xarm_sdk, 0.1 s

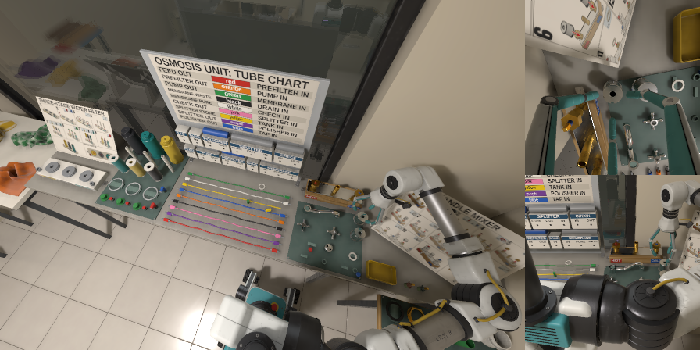R 568 -277 87, 0 0 -100, -82 57 0, 61, tips 0 -37 199, 32 19 199, -32 19 199. Base. Camera 101 15 971, 47 19 -86, 36 -93 -1
arm.set_servo_cartesian([568.4, -277.4, 86.5, -179.9, 0.2, -125.0])
arm.set_gripper_position(298)
arm.move_thumb(0.0, -36.9, 199.1)
arm.move_index(31.9, 18.5, 199.3)
arm.move_middle(-32.4, 18.7, 199.2)
base.move(0.0, 0.0, 0.0)

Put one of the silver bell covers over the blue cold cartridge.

arm.set_servo_cartesian([566.2, -284.3, 70.1, -179.9, 0.0, -125.0])
arm.set_gripper_position(300)
arm.move_thumb(0.0, -37.1, 199.1)
arm.move_index(32.2, 18.6, 199.4)
arm.move_middle(-32.7, 18.8, 199.2)
base.move(0.0, 0.1, 0.0)
